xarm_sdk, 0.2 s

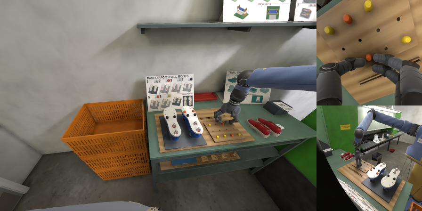R 807 -226 37, 0 0 -100, 3 100 0, 16, tips 0 -20 159, 15 19 160, -15 18 160. Base. Camera 136 26 638, 72 29 -64, 37 -93 -1
arm.set_servo_cartesian([807.2, -225.8, 37.5, 179.8, -0.2, 178.2])
arm.set_gripper_position(91)
arm.move_thumb(0.0, -20.2, 158.9)
arm.move_index(15.2, 18.8, 160.1)
arm.move_middle(-15.2, 18.3, 159.7)
base.move(0.0, 0.0, 0.0)

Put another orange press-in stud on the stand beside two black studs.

arm.set_servo_cartesian([807.2, -226.3, 27.6, 179.7, -0.1, 178.2])
arm.set_gripper_position(66)
arm.move_thumb(0.0, -16.2, 158.9)
arm.move_index(15.2, 14.8, 160.1)
arm.move_middle(-15.2, 14.3, 159.7)
